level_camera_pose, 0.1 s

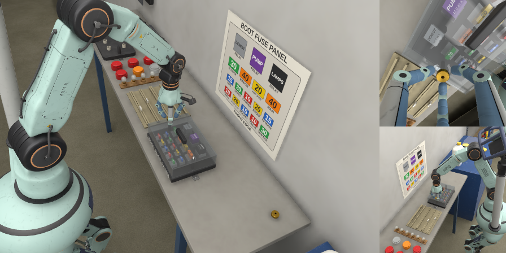R -22 779 869, 1 100 0, -84 1 -55, 35, tips 0 -26 146, 22 13 147, -22 13 147. Base. Camera 1753, 5 69 72, 100 -7 0
R494695467501600500416501445035t500500500i500500500m500500500 B500500500

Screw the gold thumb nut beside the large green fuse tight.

R494695467501600500415501447025t500505500i496497500m505497500
